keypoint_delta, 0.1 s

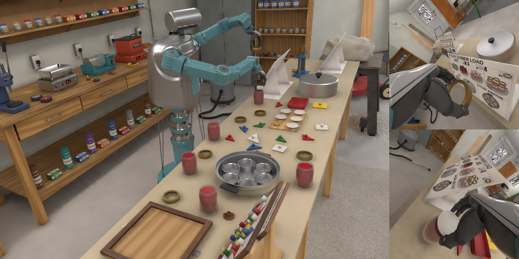R 381 693 2009, 0 100 0, 70 0 72, 63, tips 15 5 125, 24 84 126, 6 82 126. L 388 470 2197, 0 100 0, -76 0 -65, 65, tips 14 -6 125, 23 -86 125, 6 -87 125. Base. Camera 818, -4 44 90, 100 8 0

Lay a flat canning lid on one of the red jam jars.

R501510499503501503496501497t501501500i500499500m500498500 L500500500512500509490500490t502464494i499519498m500517497 B500500500
